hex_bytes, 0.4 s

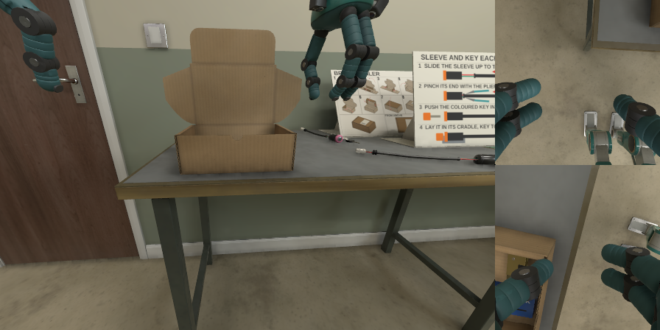R 131 -16 315, 1 100 2, 36 2 -93, 40, tips 0 -29 145, 12 28 146, -12 28 146. L -257 -24 208, -2 97 26, 100 0 8, 61, tips 0 40 145, 12 -39 146, -12 -39 146. Base. Head -4 20. Camera 942, 0 34 94, 100 0 0

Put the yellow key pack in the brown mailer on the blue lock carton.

990C2679B80B84C40EAE680080080080080080080080080080080080080080080081C800800800800800800800800800800800800800800
